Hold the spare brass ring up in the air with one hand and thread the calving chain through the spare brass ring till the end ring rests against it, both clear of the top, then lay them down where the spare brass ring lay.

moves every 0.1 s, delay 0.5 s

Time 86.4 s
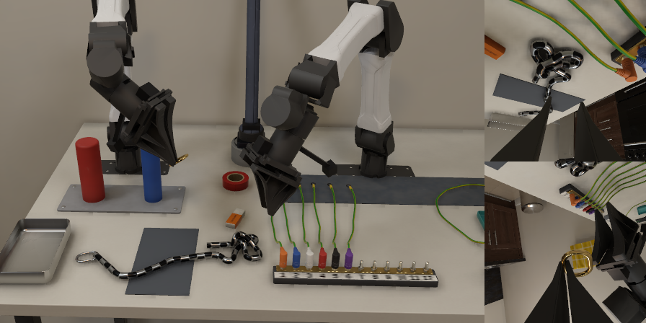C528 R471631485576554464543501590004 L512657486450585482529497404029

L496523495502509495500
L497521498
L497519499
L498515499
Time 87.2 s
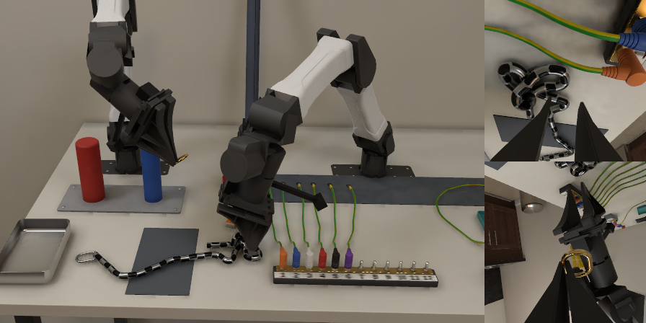C528 R471631485576554464543501590004 L507670478465594502497501400029

L501511501
L501513501
L500515501501502499500
L499517501
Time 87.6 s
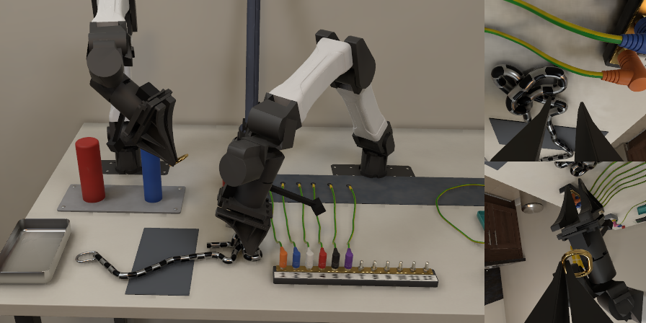C528 R471631485576554464543501590004 L506672478464593501497500400029

L498519502
L500520502501501500500
L499519502
L498519502501501501500
L499520501
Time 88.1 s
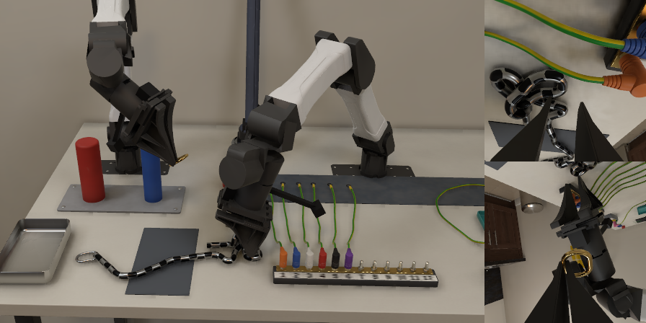C528 R471631485576554464543501590004 L506674477464593501497500400029

L498522503
L498522503
hold
hold
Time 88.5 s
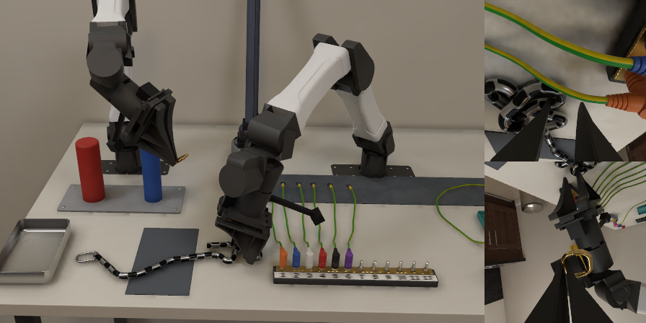C528 R471631485576554464543501590004 L506677478464593501496500400029

L499521502
L500521502
L501520503
L501520504
L502519504
hold
L502518504
hold
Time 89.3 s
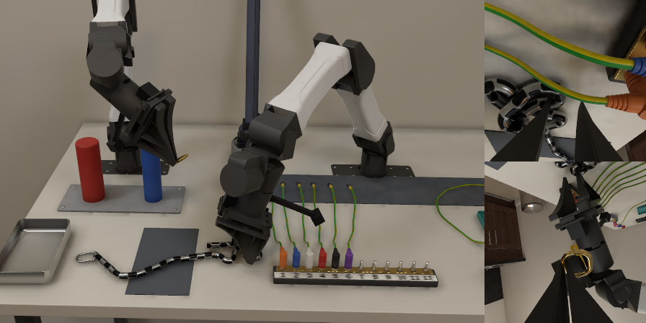C528 R471631485576554464543501590004 L506677477463593501497499400029

hold
L502516504
L503512504
L502506504
L502500504
L503496504502501499500
L502494503
L501496500
L499499500
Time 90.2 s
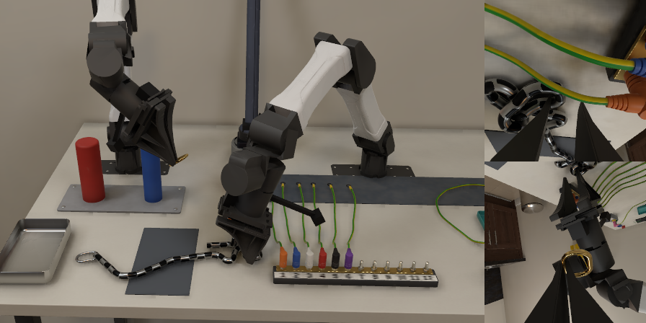C528 R471631485576554464543501590004 L506677477462593500497499400029

L500504500
L500509500
L500513501
L500514502
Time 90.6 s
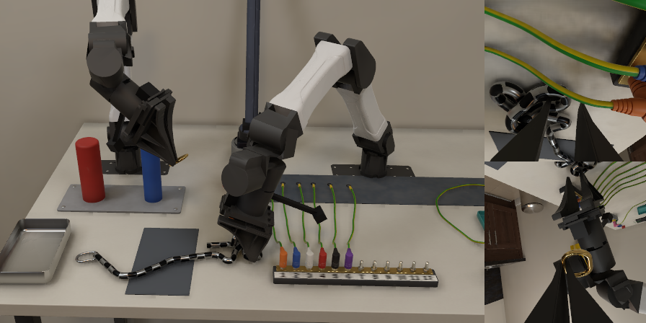C528 R471631485576554464543501590004 L507677479464593502496501400029

L501516502
L502518501500500500500
hold
hold
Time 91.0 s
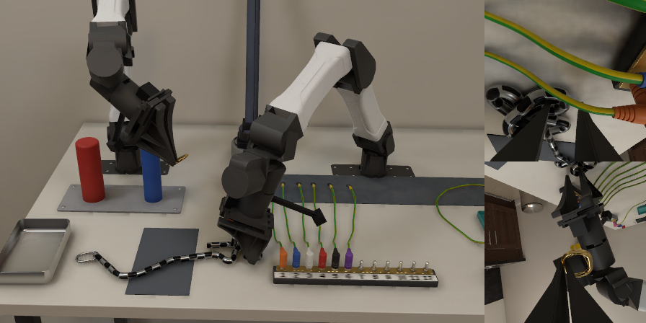C528 R471631485576554464543501590004 L507678478463593501496500400029

L502519502
L502520502502500499471
hold
L502520501501501499500
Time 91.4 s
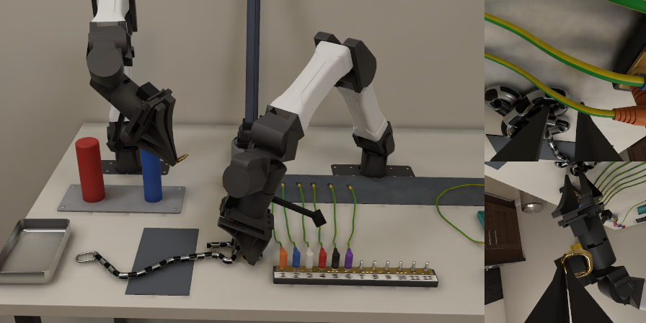C528 R471631485576554464543501590004 L507678478462593500496499400029

hold
hold
hold
L500514497499500499500
L499507498499500500500
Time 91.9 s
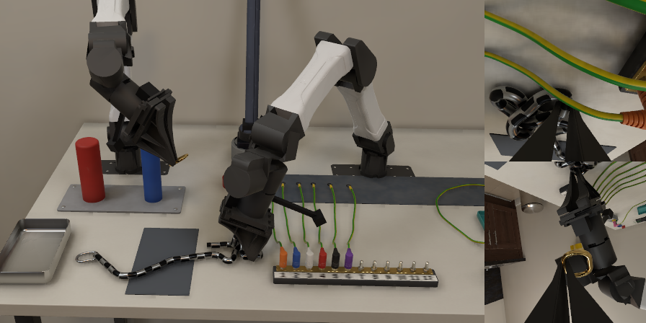C528 R471631485576554464543501590004 L507679479462592502497501400010

L497494498499498502500
L493479498498496504500
L489461499497494508500
L484443500496494511500
L479431501495493515500
L477428502494492517500
L477430504495491517500
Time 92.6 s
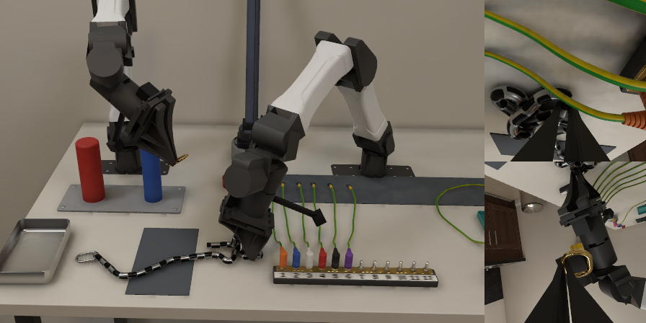C528 R471631485576554464543501590004 L506678480461592502497501400010

L477432504495491517500
R502500499500500499500 L477433503495491517500
R504501499499500499500 L478432503495491517500
R508505497499501498500 L477430503495491517500
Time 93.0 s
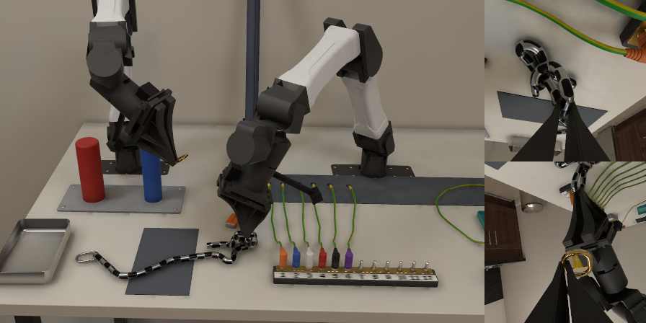C528 R471631485576554464543501590004 L503665480453588497506500400010

R512509498499502498500 L477428503494491517500
R515511498498503498500 L481428503494492517500
R516510498497504498500 L486429502493492516500
R516507497497504498500 L490430501493492514500
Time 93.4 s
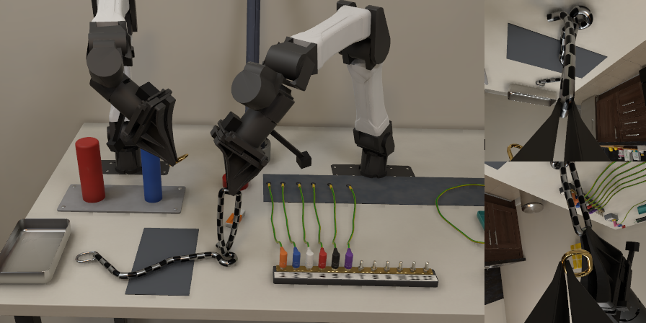C528 R471631485576554464543501590004 L495641482437576485521498402010

R517506497497504497500 L493432501494493513500
R517506496496505497500 L496436502495493512500
R517508497496505497500 L497445501495494511500
R516507497497504498500 L497461501497495508500
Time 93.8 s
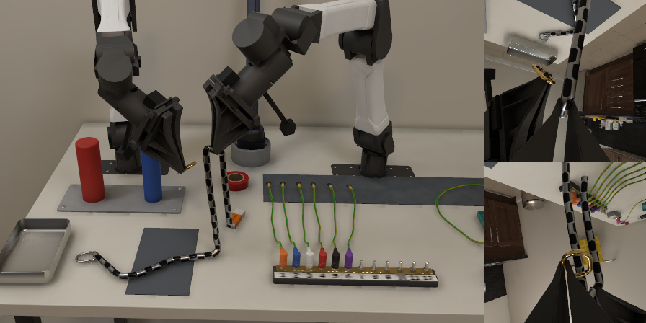C528 R475634484577552462545500589004 L489623483428566477531501405010

R514506497497503498500 L496478501499497504500
R510505497498503498500 L496490500500498502500
R507507498
hold
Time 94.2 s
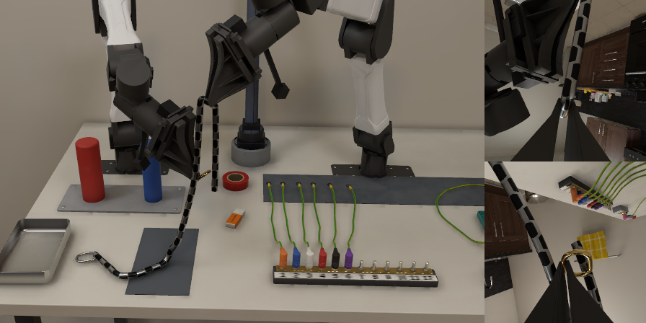C528 R482639482576548455550502587004 L487598484422552466541502409010

R502506499500501500500
hold
hold
R501504500
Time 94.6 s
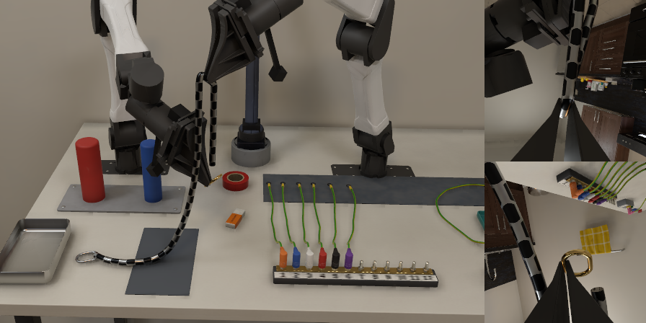C528 R487640481575544451553503585004 L486590484420547462544503410010

hold
hold
hold
hold
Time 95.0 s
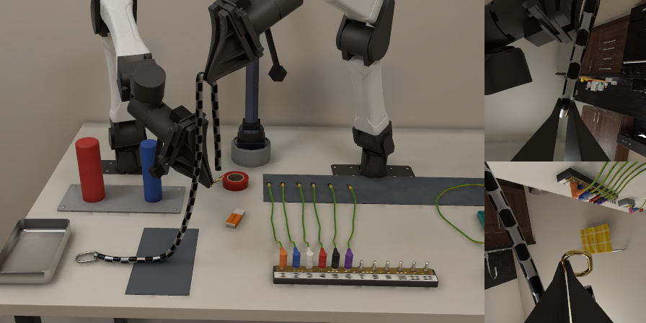C528 R487641481575543450553504584004 L486590484420547463544503410010

hold
hold
hold
hold
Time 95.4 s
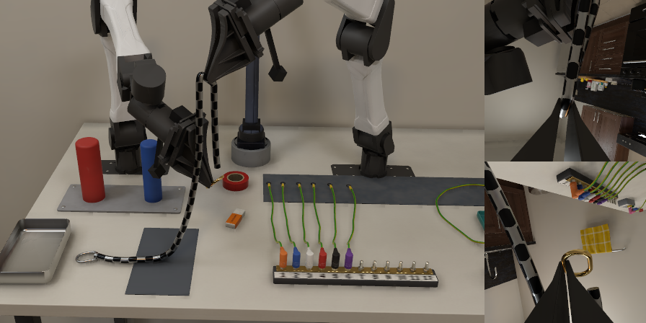C528 R487641481575543451553504585004 L486590484420547463544503410010

hold
hold
hold
hold
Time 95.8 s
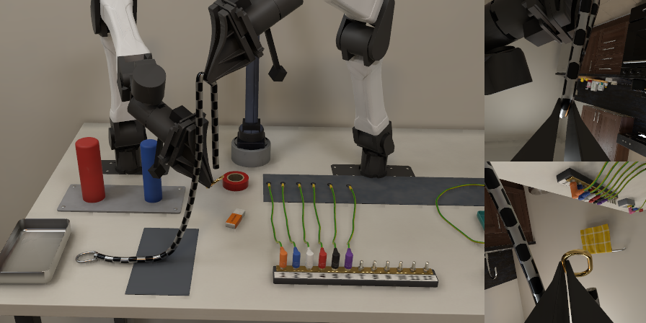C528 R487641481575543451553504585004 L486590484420547463544503410010

hold
hold
hold
hold
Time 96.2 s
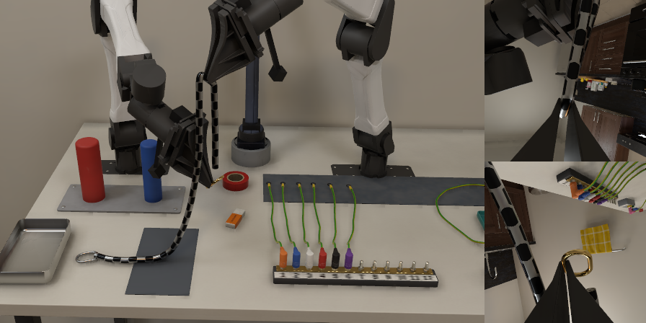C528 R487641481575543451553504585004 L486590484420547463544503410010

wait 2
L498495498
L499496498
L499496498498500502500
L499497497497500502500
hold
L501492499496501503500
L501487499495501505500
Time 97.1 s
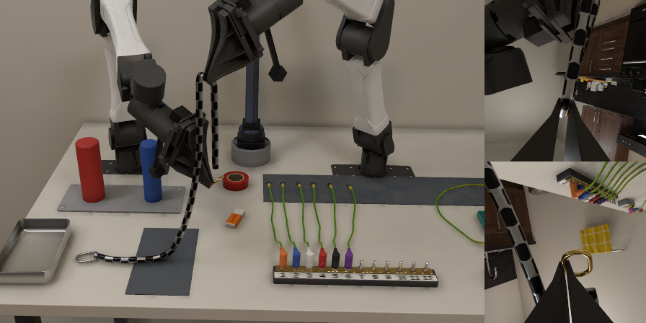C528 R487641481575543451553504585004 L486591484420547463544503410010

L502486498
hold
hold
L501485500
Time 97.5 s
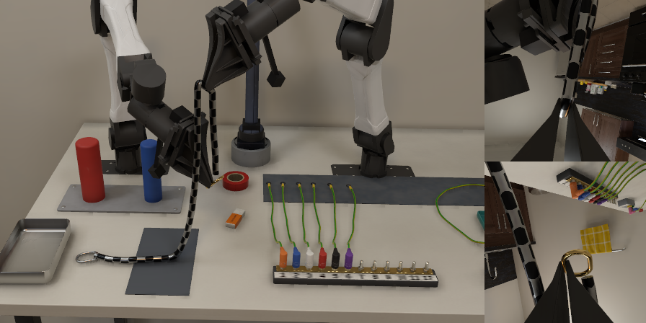C528 R487641481575543451553504585004 L486593483421549463544504410010

hold
hold
hold
hold
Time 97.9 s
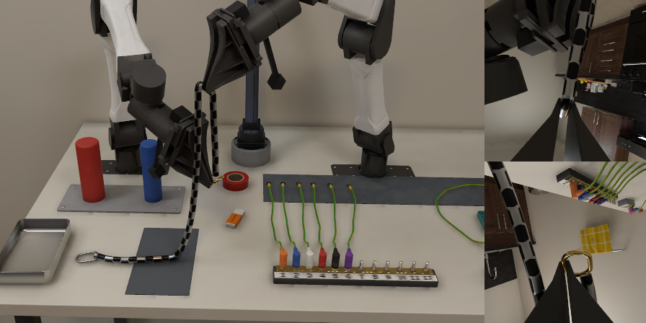C528 R487641481575543451553504585004 L486594483420548463544504410010

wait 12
L501485499
L502485499
L501485498495501504500
L500486498
hold
L501486499
L501486498
hold
hold
hold
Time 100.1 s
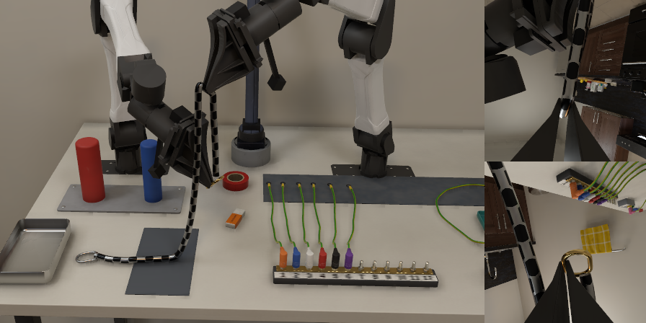C528 R487641481575543451553504585004 L486594482420547462544503410010

hold
L500486499
hold
hold
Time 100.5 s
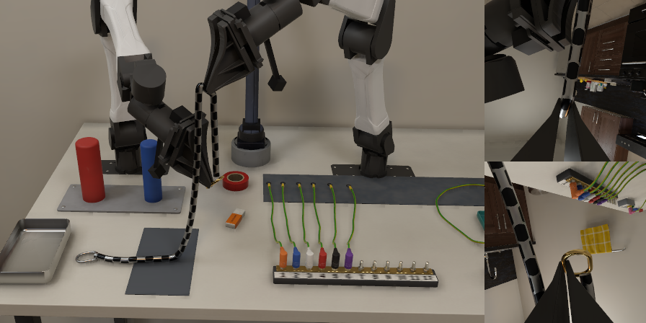C528 R487641481575543451553504585004 L487594482420547462545503411010

L500486498
L500486498495501505500
L500486497
L500487498
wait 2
L500486499
hold
L499486498
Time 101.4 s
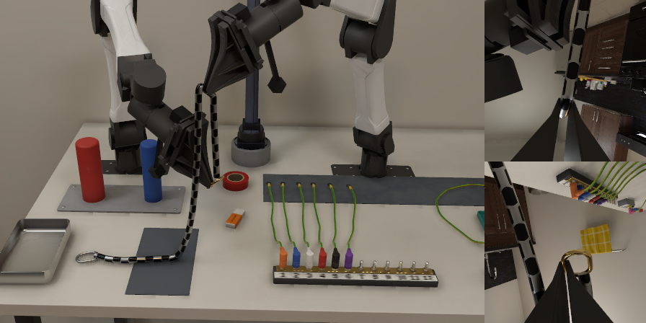C528 R487641481575543451553504585004 L487594481420546462545503411010

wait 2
L499487499
hold
L500490500
L500492502
L500494502496500503500
L500494501
L500494501
L500496502
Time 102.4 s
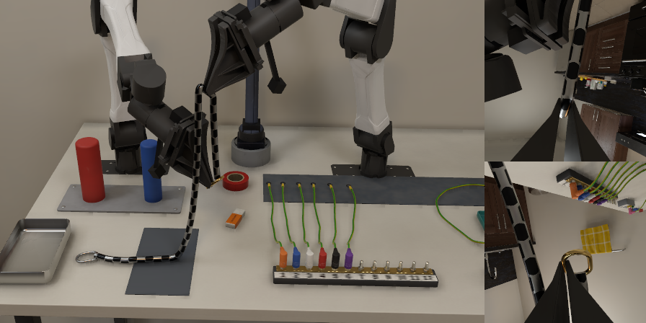C528 R487641481575543451553504585004 L486594481420546461545503411010

L500499502
L500504501
L501509499
L502513497
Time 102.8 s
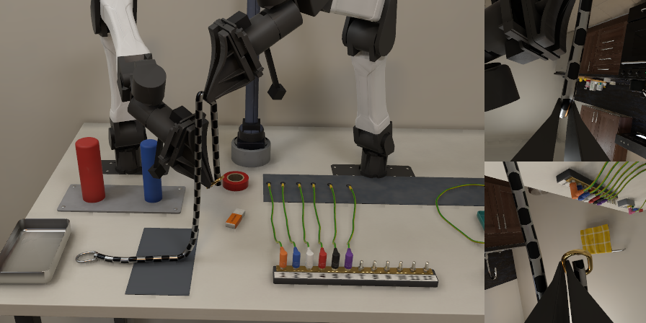C528 R487641481575543451553504585004 L486598481420546462545503411010

L503517496
L505519493496501503500
L506520492
L506519492
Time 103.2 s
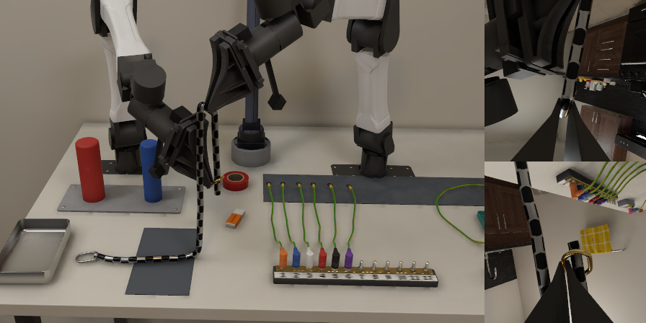C528 R487641481575543451553504585004 L487604481420546461545503411010

L505518495
L504515496
L503508497
L502501497
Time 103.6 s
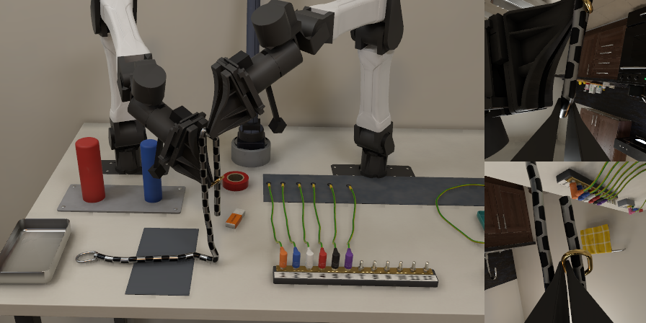C528 R487641481575543451553504585004 L488616479420546461545503411010

hold
L501491498
hold
hold
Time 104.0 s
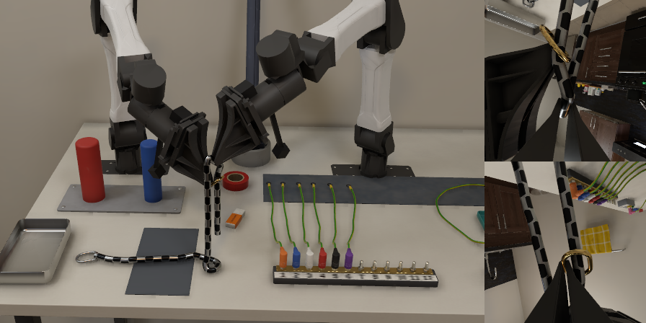C528 R487641481575543451553504585004 L489626478420546461545503411010

hold
hold
hold
hold
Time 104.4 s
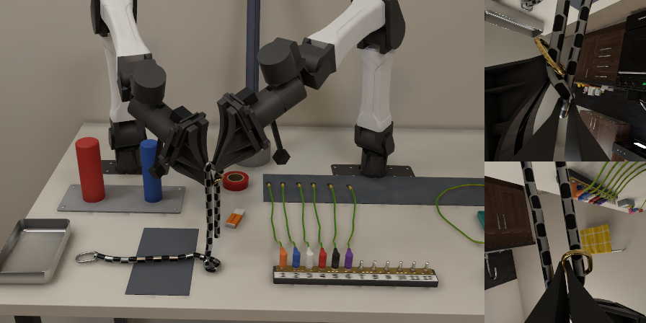C528 R487641481575543451553504585004 L490629477420545461545503411010

hold
hold
hold
hold
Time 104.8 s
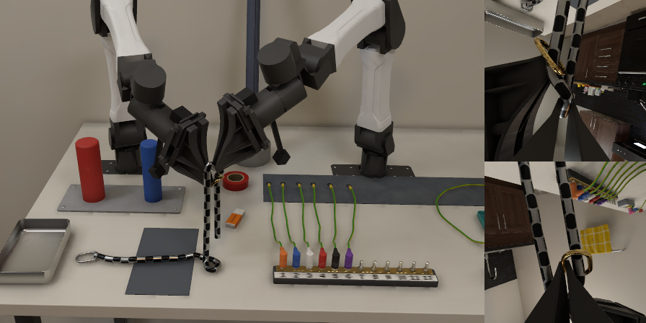C528 R487641481575543451553504585004 L490629478420545461545503411010

hold
hold
hold
hold
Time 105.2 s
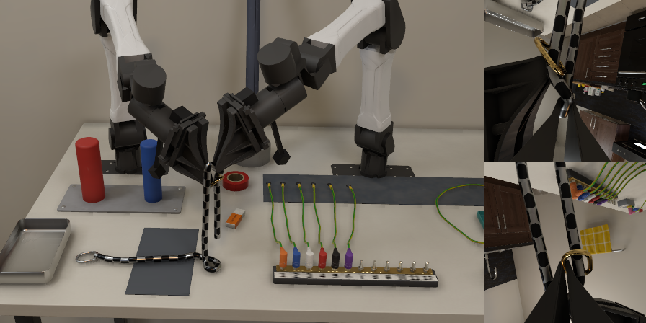C528 R487641481575543451553504585004 L490629478420545461545503411010

hold
hold
hold
hold
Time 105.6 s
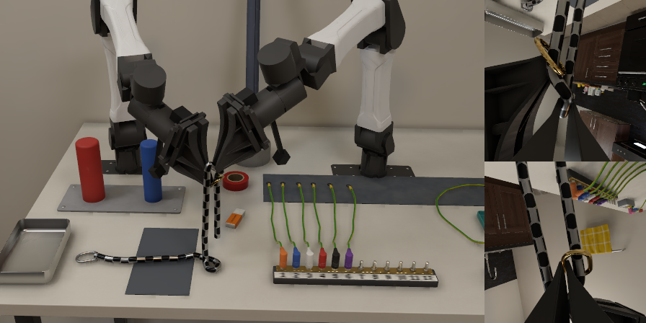C528 R487641481575543451553504585004 L490629478420545461545503411010

hold
hold
hold
L501489498496501503514
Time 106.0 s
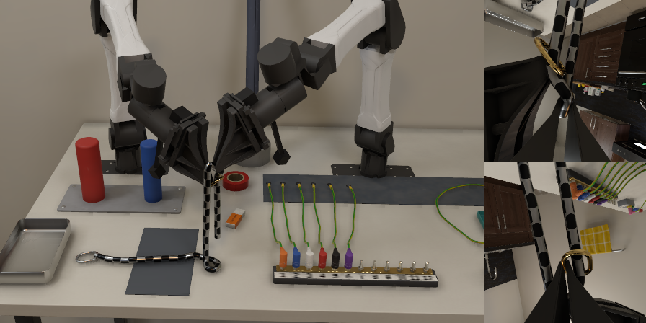C528 R487641481575543451553504585004 L490629478420545461545503411010

hold
hold
hold
L503490500497501502504
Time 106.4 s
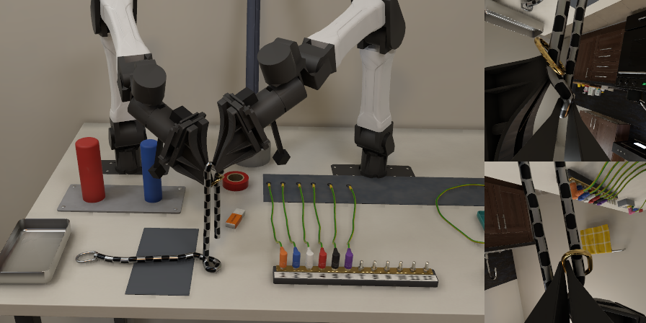C528 R487641481575543451553504585004 L490629478420545461545503411010

R502503500 L507490502
R503503500 L514492506497501502503
R505502502 L523495512
R507501503 L530498517
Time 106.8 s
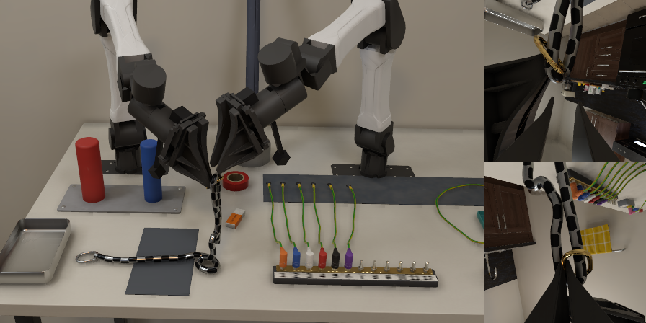C528 R487641481575543451553504585004 L490629477419544461545502411024

R510499504500500500500 L532503520498501502500
R512496504500499501500 L529510521497502504500
R514492506500497502500 L521519521496502506500
R515487506500496502500 L515527520496502507500
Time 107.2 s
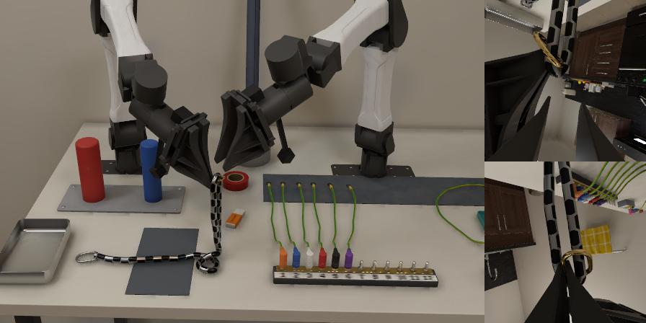C528 R488641481575544451553504584004 L492628478419543461544502410031

R517484504499496503500 L511533519496503507500
R517484504499496503500 L510534518495503508500
R516484505500495504500 L509532517495502508500
R513486504500496503500 L507526516496502507500
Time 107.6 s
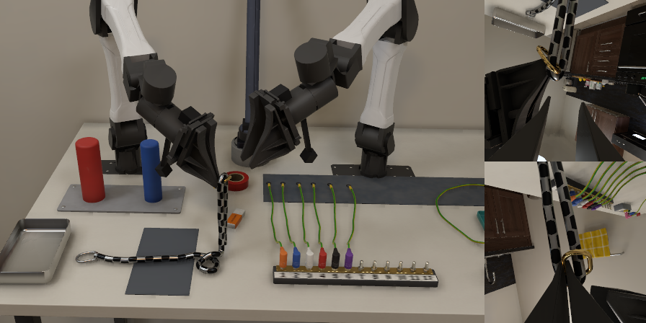C528 R491642484575546453552503585004 L505631486417540461544502410031

R511488502499497502500 L505517512497502506500
R508492500498498501500 L503510507
L503507503
L502507503
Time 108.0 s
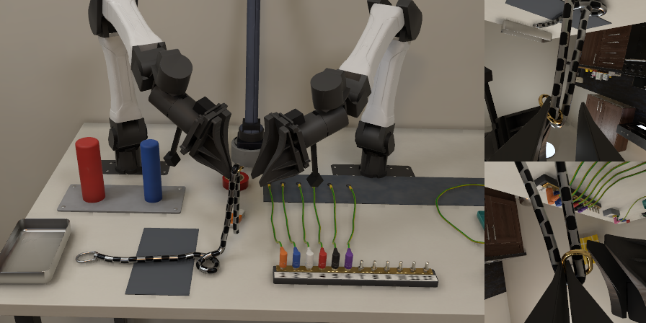C528 R496639487575550457548503588004 L508643492414532461541500409031

hold
R503494496
hold
hold
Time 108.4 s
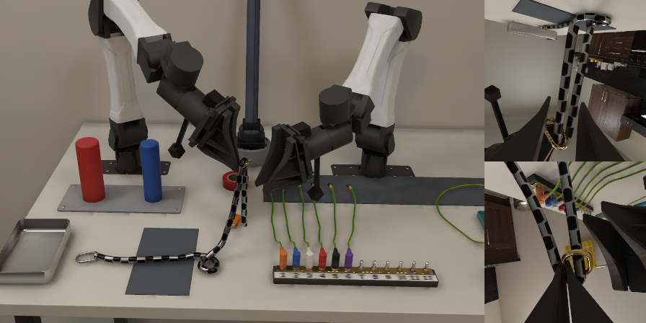C528 R499636489575554462544502590004 L510650496411523461540498408031

hold
hold
hold
hold
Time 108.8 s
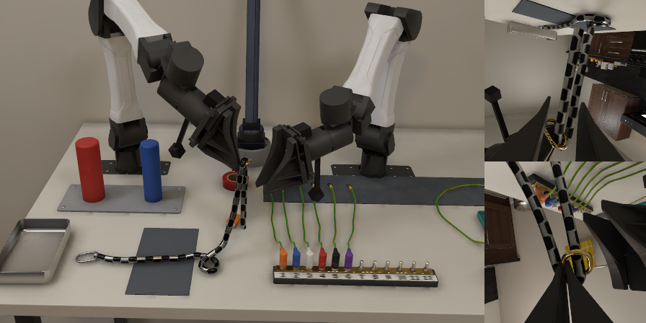C528 R499636489575554462544502590004 L510651496411523461540498408031

hold
hold
L498505501501500501497
L495506499
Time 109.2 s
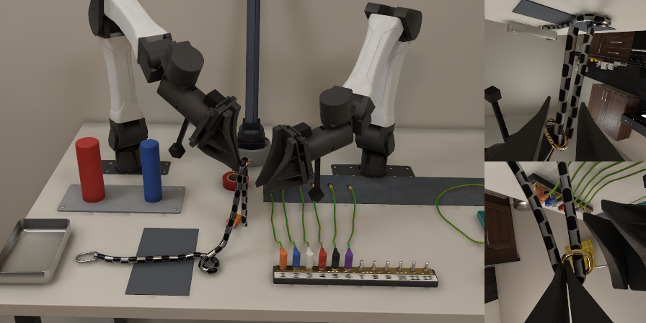C528 R499636489575554462544502590004 L510651496411524461540499408031

L491506496500500501500
L486505494
L482501491499499501500
L480497488
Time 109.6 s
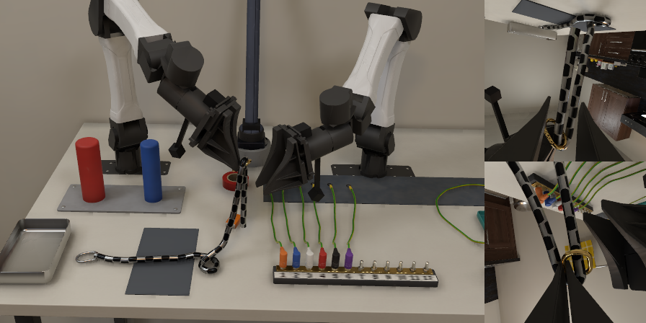C528 R499636489575554462544502590004 L510651496411523461539499408031

L480494488497499502500
L482495489
L486496492
L490496493
